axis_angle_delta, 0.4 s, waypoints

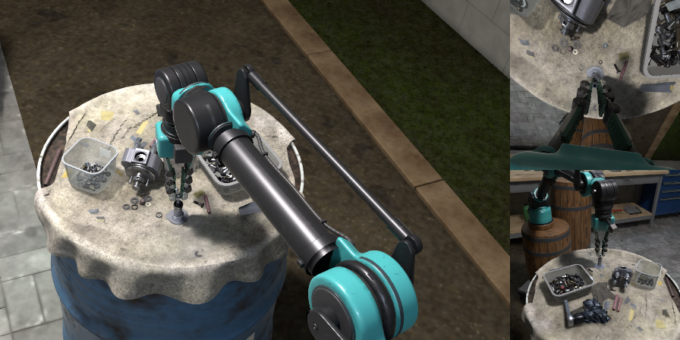R 717 635 82, 0 0 -100, 57 -82 0, 10. Camera -99 260 1009, 70 19 -69, 36 -93 11

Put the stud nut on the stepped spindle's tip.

position: 0.3 -0.2 -0.1; rotation: 0.01 0.00 -1.00 36.8; gripper: 0.9
